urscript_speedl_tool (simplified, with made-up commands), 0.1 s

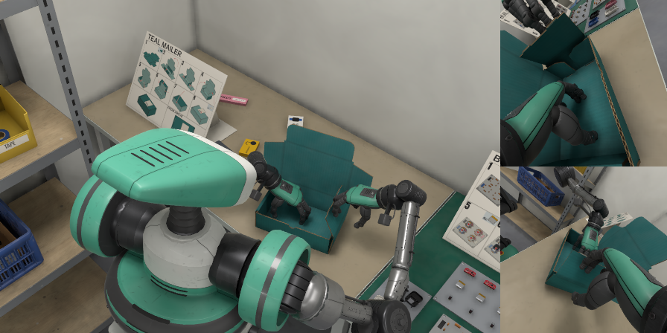R 280 1141 966, -19 98 9, -81 -20 55, 48, tips 15 15 124, 23 79 125, 6 78 125, -10 40 66, -21 39 59. L 125 1252 1063, 1 100 0, -97 0 23, 69, tips 15 -5 124, 24 -89 125, 6 -89 125, -10 -41 65, -21 -39 59. Base. Camera 1269, 0 70 72, 100 0 0

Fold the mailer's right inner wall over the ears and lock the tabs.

right: speedl(in_tool([0.013, 0.076, 0.041, 0.28, -0.04, -0.10]), a=5)
right: rq_move(126)
right: set_thumb([0.000, 0.000, 0.000])
right: set_index([0.000, 0.000, 0.000])
right: set_middle([0.000, 0.000, 0.000])
right: set_ring([0.000, 0.000, 0.000])
right: set_little([0.000, 0.000, 0.000])
left: speedl(in_tool([0.000, 0.000, 0.000, 0.00, 0.00, 0.00]), a=5)
left: rq_move(74)
left: set_thumb([0.000, 0.000, 0.000])
left: set_index([0.000, 0.000, 0.000])
left: set_middle([0.000, 0.000, 0.000])
left: set_ring([0.000, 0.000, 0.000])
left: set_little([0.000, 0.000, 0.000])
set_base([0.000, 0.000, 0.00])
